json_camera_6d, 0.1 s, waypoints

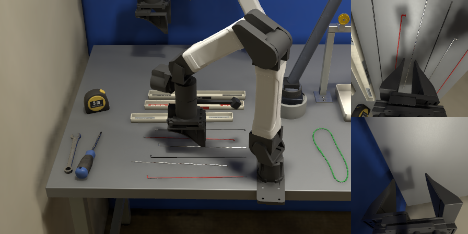R -27 -307 1962, 5 82 57, -11 57 -82, 75. L 77 64 1612, 4 81 58, -8 58 -81, 24. Camera 1015, -3 -81 -58
{"right": {"position": [-0.027, -0.307, 1.962], "rotation": [0.992, 0.023, -0.123, -0.114, 0.568, -0.815], "gripper": 0.075}, "left": {"position": [0.077, 0.064, 1.612], "rotation": [0.996, 0.014, -0.083, -0.076, 0.580, -0.811], "gripper": 0.024}}

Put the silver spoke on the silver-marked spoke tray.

{"right": {"position": [-0.027, -0.307, 1.962], "rotation": [0.992, 0.023, -0.123, -0.114, 0.568, -0.815], "gripper": 0.075}, "left": {"position": [0.076, 0.070, 1.614], "rotation": [0.996, 0.011, -0.087, -0.078, 0.576, -0.814], "gripper": 0.024}}
